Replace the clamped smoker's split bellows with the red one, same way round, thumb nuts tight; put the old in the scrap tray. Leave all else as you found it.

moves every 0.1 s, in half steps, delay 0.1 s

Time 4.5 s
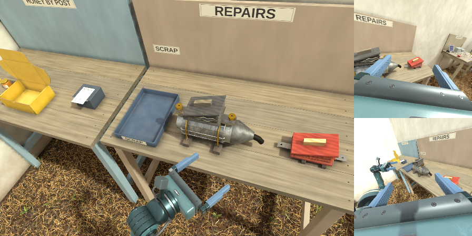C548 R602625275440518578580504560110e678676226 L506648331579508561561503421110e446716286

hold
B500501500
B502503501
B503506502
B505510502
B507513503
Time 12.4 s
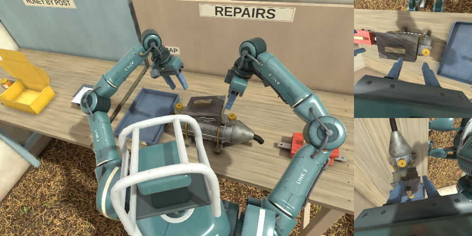C548 R528663405477597497468489406050e578637347 L482661427525597492416526548050e409646403

R513508513502512472500e465468495 L488514501512520529500e521464482
R507504508 L494506500505510514500e509482491
R502502502502502496500
hold
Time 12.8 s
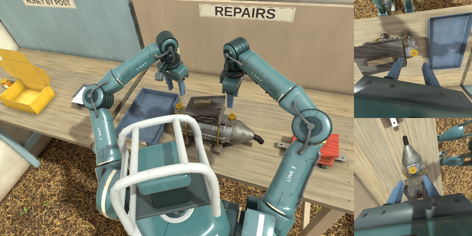C548 R531664408500600500457500410050e570629346 L479665427500600500423500564050e415637400

hold
hold
R500502500500500500496 L500504500500500500488
R500512500 L500512500
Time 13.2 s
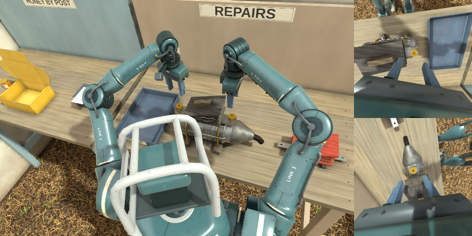C548 R531665408500600500457500410050e570629346 L479665427500600500423500564050e415637400

R500524500 L498524502500502500500
R500546500498502502500 L498548504500504500500
R500564500498504502500 L496568506500506500500
R500574500 L498576506
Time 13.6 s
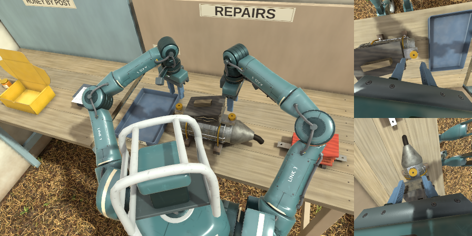C548 R531672408500600500456500410046e572630346 L478672428500600500424500566038e413640401

R500570498 L498572504500502500500
R500556498 L500560500e484520505
R500544500 L500546500
R500528500 L500528500
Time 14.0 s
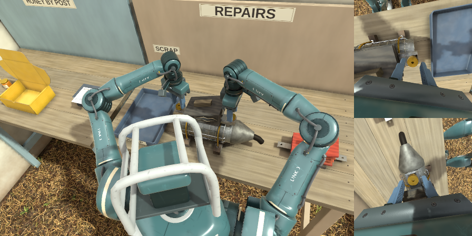C548 R532686408500600500455500411046e577635348 L478687428500600500426500567038e409647404

R500516500 L500518500
R500506500
hold
R500500500500502500490 L498500500500500500497
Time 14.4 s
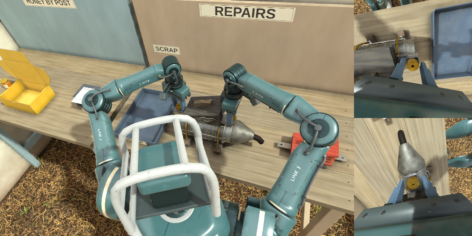C548 R531688408500600500455499411046e577636348 L478690428500600500426500567038e408648404

hold
L500500500
hold
hold
hold
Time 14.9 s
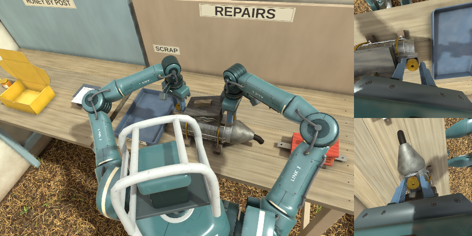C548 R531689408500600500455499411036e577636348 L478690428500600500426500567035e408648404

R500498500500498500483 L500500500500500500484
L502500500
hold
R500498500500490500500 L500500502500490500500
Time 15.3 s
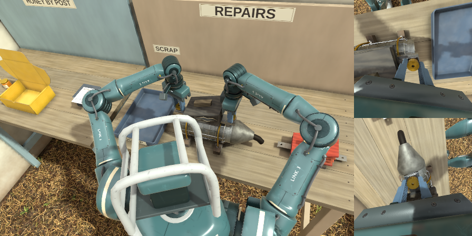C548 R531688408500600500455499411029e577636348 L478690428500600500426500567028e409648404

R500498500502448500500 L500500502500448500500
R500498500502404500500 L500500500500404500500e499482492
R502498500502382500500 L500500500500382500500
R502498500502378500500 L500500500500378500500
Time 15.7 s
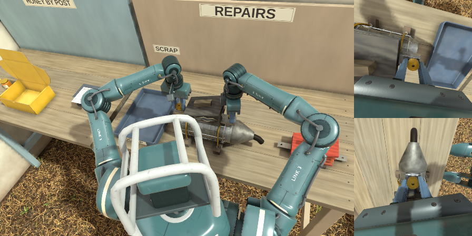C548 R531688408500600499511499401029e579640350 L478690428500600500401500516028e408645403

R502498500502378502500 L502500500498376500500e503478488
R500498502502378502500e508520505 L502500500498378500500
R500498502502378502500 L502500500498378500500
R500498502504376502500 L504500500498378500500
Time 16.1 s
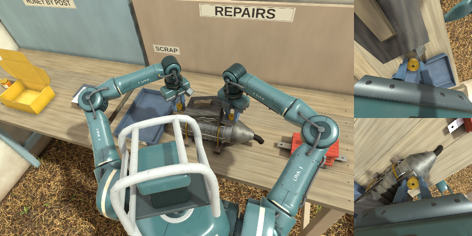C548 R531688408500600499584499446029e580645352 L478689428500600500426500433028e408641400

R500498502504376502500 L504500500498376500500e509474485
R500498502502378502500 L506500500498376502500
R500498502502378502500 L506500502498378500500
R500498502502378502500e504516506 L506500502498378500500
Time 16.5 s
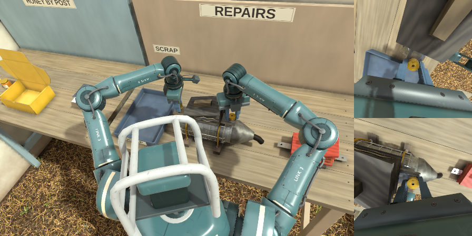C548 R531688408501600500594499533029e581650354 L478689428500600500507500400028e409636397

R500498502500378502500 L506500502500378500500
R500498502500376502500e502508504 L506500504500376500500e513470481
R500498502500376502500e500496498 L506500504500376500500
R500498502502376502500 L506500504500378500500e509482487
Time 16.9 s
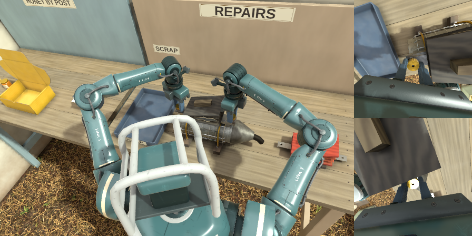C548 R532688408500600500544500590029e582652355 L478689428499600500575501434028e411632394

R500498500502376500500e500502500 L506500504500378500500e504496498
R500498500502378500500e500496498 L504500506500378500500e502498500
R500498500502378500500 L504500506500376500500e502500500
R500498500502376500500e500498500 L504500506500376500500
